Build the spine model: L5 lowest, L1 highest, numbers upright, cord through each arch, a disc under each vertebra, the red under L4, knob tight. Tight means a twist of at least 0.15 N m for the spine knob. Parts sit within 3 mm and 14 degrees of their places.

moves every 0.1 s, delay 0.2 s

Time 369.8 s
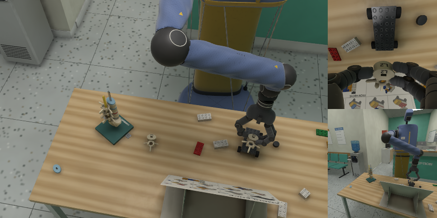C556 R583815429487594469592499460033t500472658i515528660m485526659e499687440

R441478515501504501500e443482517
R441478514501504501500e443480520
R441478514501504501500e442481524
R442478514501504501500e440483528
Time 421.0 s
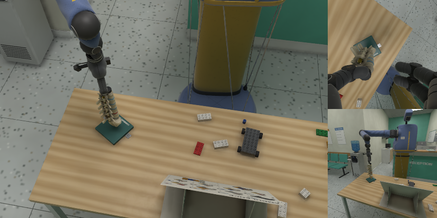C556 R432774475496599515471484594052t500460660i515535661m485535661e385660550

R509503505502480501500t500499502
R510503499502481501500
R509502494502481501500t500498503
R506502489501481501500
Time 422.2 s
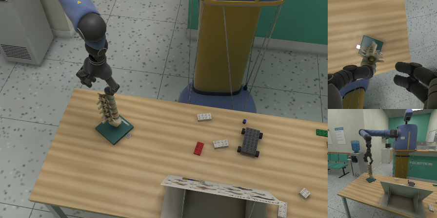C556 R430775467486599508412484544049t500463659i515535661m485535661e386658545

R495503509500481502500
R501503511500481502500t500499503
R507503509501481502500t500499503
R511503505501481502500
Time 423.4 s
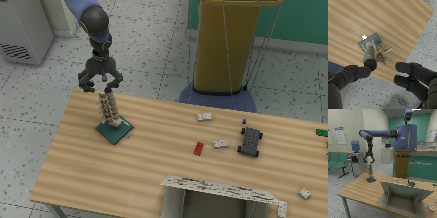C556 R431775467484599497404484478047t500465659i515535661m485535661e384660551

R504495501499497502500t500493503
R507494501500496501500
R512495500501495498500
R515500500501495495500t500508498i500495500m500495500
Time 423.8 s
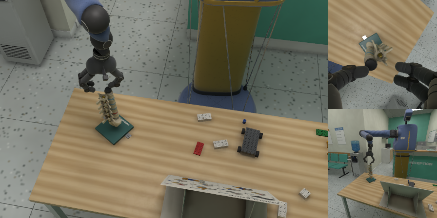C556 R432774467483598496405483475053t500459662i515535661m485535661e384660552

R513506500501495493500t500510497i500495499
R509510501502495492500
R504510501503495492500i500494499m500494499
R502509501502495493500t500508499i500495500m500494499
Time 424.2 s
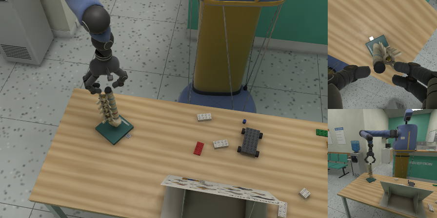C556 R437775466490599496406489469045t500464660i515532661m485531661e384661551

R501506500501495496500i500495500
R501503501500496499500t500502499i500501500m500499500
Rt500503498i500497499m500497499
Rt500506497i500495498m500495498
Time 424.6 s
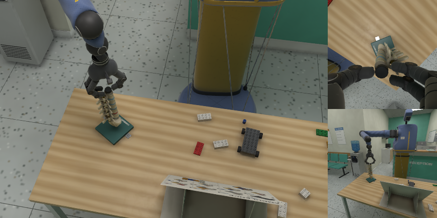C556 R438780466499600500408499461030t500473658i515526660m485525660e384662553

Rt500508497i500492497m500493497
R501499501i500495498m500495498
Ri500497499m500496499
R499500501t500508497i500496499m500496499
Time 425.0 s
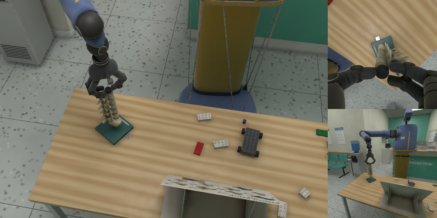C556 R438780467499600499408499460023t500476657i515522658m485521658e384662553

R499500501500511500500m500496499
R499499500500530500500t500510496i500494499m500495499
R499499500500544500500m500495499e501500500
R499500500500549500500t500511496i500494499
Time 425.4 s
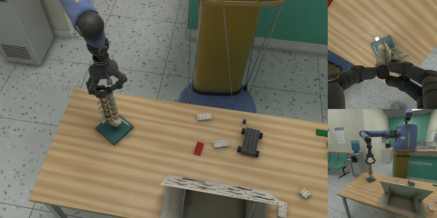C556 R438780467499600499404499471018t500478657i515519657m485517657e384662553

R499500500500550500500m500495499
R499500501501550500500
R499500501501550500500e501499499
R499500501500549500500
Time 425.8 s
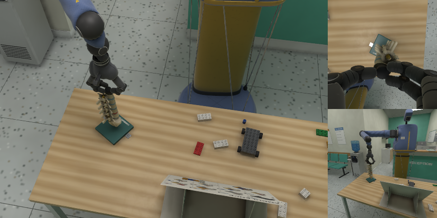C556 R438780467499600500409499541017t500478657i515518658m485517658e384662552

R499500501500549501500
R498500501500550500500
R498501501500550500500
R499501502500549500500
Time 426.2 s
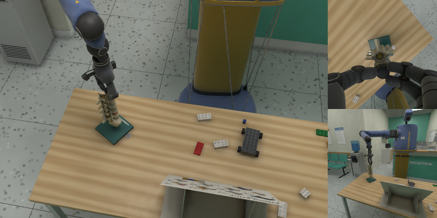C556 R438780466499600501450499587017t500478657i515518659m485517658e384662552

R499500502501549500500e500499503
R499500502501550500500
R500500502500550501500m500492497
R501500502500550501500t500510496i500494497m500489495
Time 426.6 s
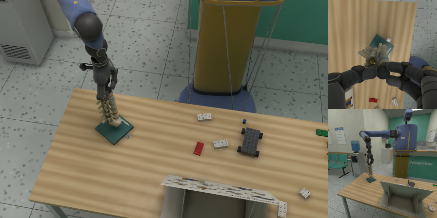C556 R438780466500600502529498596017t500479657i515517659m485519659e384663552

R502500502500550500500
R503499501500550500500i500498499m500486494
R503499499500550501500
R503498498500550501500t500510496i500502501m500484493
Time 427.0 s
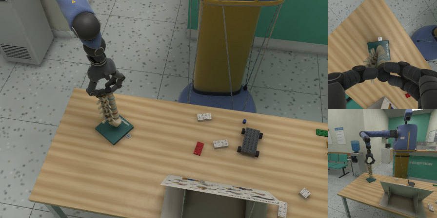C556 R437780467502600501585498552014t500480657i515511656m485522660e384664554

R503498498500550500500
R502499497501540500500
R501499497501526500500
R501499500500497500500i500504504m500483492
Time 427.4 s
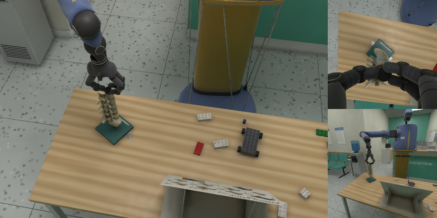C556 R438780468502600500600498492013t500481658i515511655m485522660e384665556

hold
hold
R501499500
hold
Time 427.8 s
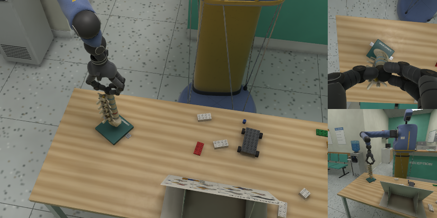C556 R438780468502600500599498483013t500481658i515512656m485522660e384666556

hold
R501499500500504500500
R501499500500508500500
R501499500500511500500m500482491
R502499500500511500500
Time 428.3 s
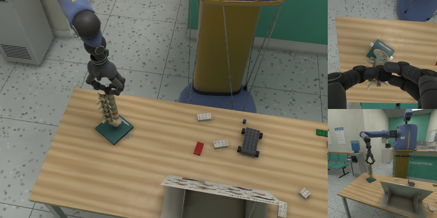C556 R438780468502600500598498479013t500481658i515512657m485522660e384666556

R501499500500511500500
R501499500500510501500
Ri500504503
R501499500500503500500
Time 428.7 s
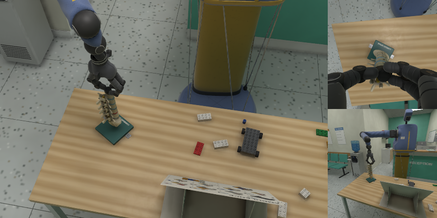C556 R438780468502600499594498465013t500481658i515511657m485522660e384666557

hold
Rm500481489
Rt500508496m500485492
R501498500500499500500t500503499i500501501m500494498
R501498500500498500500t500499500i500501500m500500501
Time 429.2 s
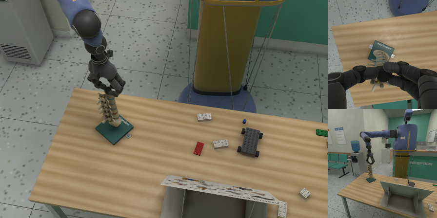C556 R438780468502600499593498462013t500481658i515511657m485522660e384666557

R501497500t500498500i500502500m500501500
R501495500t500497499i500504500m500503499
R501491500500500500500t500496500i500506500m500503499
R501485500t500489500i500518502m500510499
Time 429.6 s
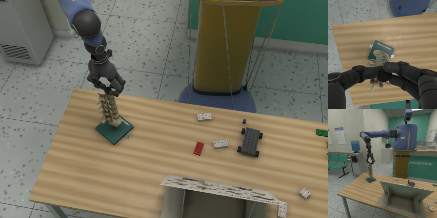C556 R438780468502600499593498464016t500479658i515511657m485524661e384666557

R502478501t500484505i500528509m500518510
R504472503t500484509i500519509m500511508
R507469506t500490508i500511507m500507506
R510470508i500505504
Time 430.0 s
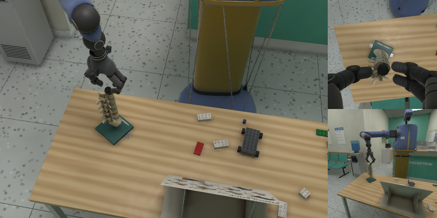C556 R438773468502600499593498464046t500466660i515532663m485537666e383665558

R511474509i500503503
R510482508t500498501
R509487508t500500499
R509489507t500500499
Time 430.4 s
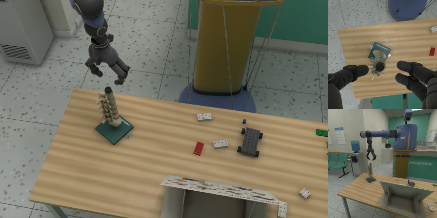C556 R441763471502600499593498464058t500459667i515540668m485540669e383664560

R509488508t500500501
R510488509t500499501
R513488512
R516487513
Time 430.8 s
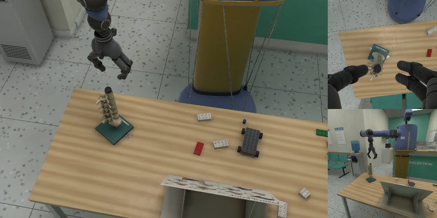C556 R445758474502600499593498464059t500458667i515541669m485540669e383661561

R515489513e502481502
R512493510e502484501
R509496508
hold
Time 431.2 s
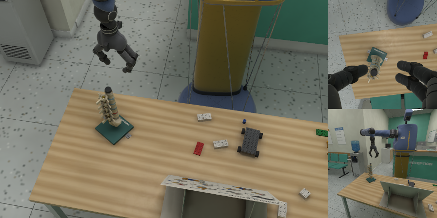C556 R450753478502600499593498464060t500458668i515541669m485540669e383655562

hold
hold
hold
R502498500500500501500
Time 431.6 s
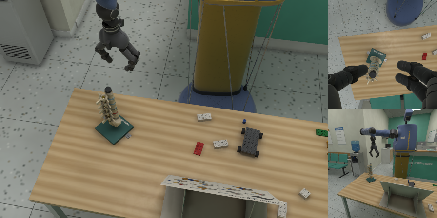C556 R452753480502600499593498464060t500458668i515541669m485540669e383653562

hold
hold
R501499502
hold
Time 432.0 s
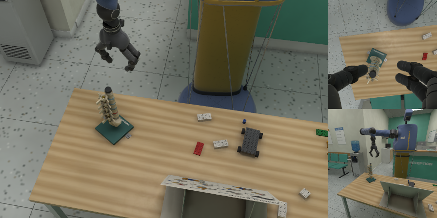C556 R452753480501600499593499464060t500458668i515541669m485540669e384652561

hold
hold
hold
hold
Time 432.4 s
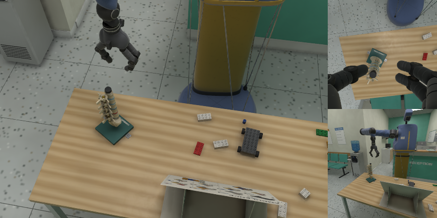C556 R452753480501600499593498464060t500458668i515541669m485540669e383652561

hold
hold
hold
hold
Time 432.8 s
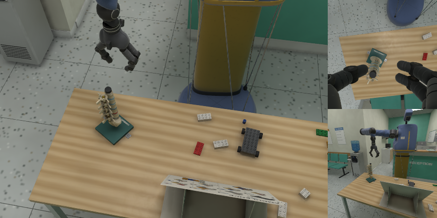C556 R452753480501600499593498464060t500458668i515541669m485540669e383652561

done
